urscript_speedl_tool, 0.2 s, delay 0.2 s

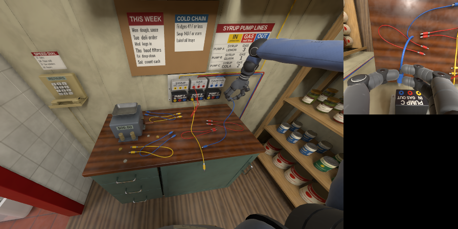R 452 484 732, -4 99 13, -99 -3 -12, 4, tips 0 -15 160, 15 10 161, -15 14 162. Base. Camera 1605, 0 65 76, 100 0 0

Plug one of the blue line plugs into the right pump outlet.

speedl(in_tool([-0.162, 0.014, 0.174, 0.03, 0.01, 0.00]), a=5)
rq_move(255)
set_thumb([0.000, 0.000, 0.000])
set_index([0.000, 0.000, 0.000])
set_middle([0.000, 0.000, 0.000])
set_base([0.000, 0.000, 0.00])
